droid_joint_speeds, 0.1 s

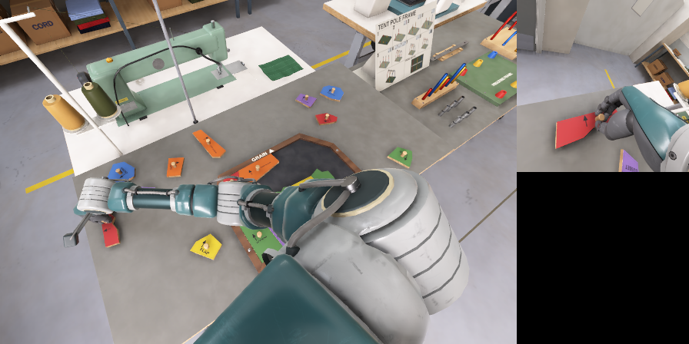R joints 36 1 -50 69 18 -57 17, 591 128 29, 0 1 -100, 86 51 0, 4, tips 15 37 124, 24 57 126, 6 54 124, -9 41 57, -21 41 52. Torso joints 812. Base. Head -44 59. Camera 102 -48 697, 36 -36 -86, -70 -72 0

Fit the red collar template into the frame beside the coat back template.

[0.01, 0.09, 0.07, 0.42, -0.02, -0.38, 0.12, 1.00, 0.000, 0.000, 0.000, 0.000, 0.000, 0.000, 0.000, 0.000, 0.000, -0.009, 0.008, -0.004, -0.003, 0.009, -0.010, 0.000, 0.000, 0.000, 0.00, 0.00, 0.00]
